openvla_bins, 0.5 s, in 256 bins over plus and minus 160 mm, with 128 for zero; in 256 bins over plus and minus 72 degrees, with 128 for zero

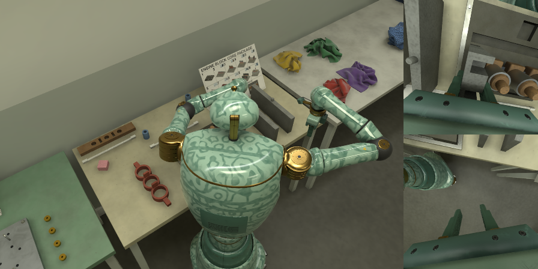R 501 -19 1459, 6 65 75, 54 -66 52, 42. L 190 -101 1725, 4 65 76, -83 45 -34, 34. Base. Camera 2221, -4 -65 -76

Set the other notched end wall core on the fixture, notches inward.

128 128 128 128 128 128 97 129 140 143 128 128 128 51 128 128 128
